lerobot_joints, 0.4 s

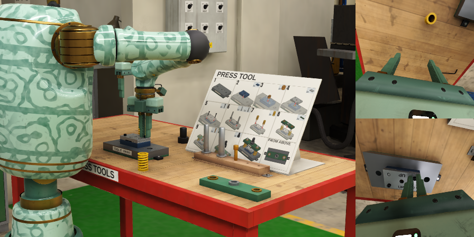R joints 97 12 -108 111 110 -87 88, 348 -7 68, -2 -1 -100, 60 -80 0, 9. L joints 84 62 -75 114 126 -118 15, 431 303 159, -1 0 -100, -97 -26 0, 72. Torso joints 350. Base. Camera -397 -1616 439, 47 87 -18, 88 -47 0
{"right_j1.pos": 96.9, "right_j2.pos": 12.1, "right_j3.pos": -108.2, "right_j4.pos": 111.3, "right_j5.pos": 110.4, "right_j6.pos": -87.2, "right_j7.pos": 88.1, "right_grip.pos": 8, "left_j1.pos": 84.1, "left_j2.pos": 62.4, "left_j3.pos": -75.4, "left_j4.pos": 113.8, "left_j5.pos": 126.3, "left_j6.pos": -118.1, "left_j7.pos": 15.4, "left_grip.pos": 65, "t1.pos": 350.2, "forward.pos": 0.0, "left.pos": 0.0, "turn_left.pos": 0.0}

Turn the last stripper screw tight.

{"right_j1.pos": 102.4, "right_j2.pos": 10.0, "right_j3.pos": -113.5, "right_j4.pos": 111.2, "right_j5.pos": 111.3, "right_j6.pos": -79.6, "right_j7.pos": 132.7, "right_grip.pos": 0, "left_j1.pos": 84.0, "left_j2.pos": 62.4, "left_j3.pos": -75.4, "left_j4.pos": 113.8, "left_j5.pos": 126.3, "left_j6.pos": -118.0, "left_j7.pos": 15.3, "left_grip.pos": 65, "t1.pos": 350.3, "forward.pos": 0.1, "left.pos": 0.1, "turn_left.pos": 0.0}
